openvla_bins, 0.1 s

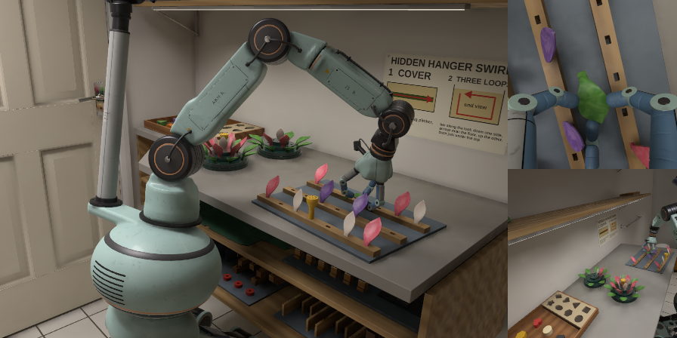R 283 81 1194, -20 79 57, 97 25 0, 39, tips 0 -27 132, 25 14 133, -23 13 132. Base. Camera 499, 2 -95 -32

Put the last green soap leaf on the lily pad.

129 126 130 129 127 128 43 128 128 128 128 128 128 128 128 128 128 128 128
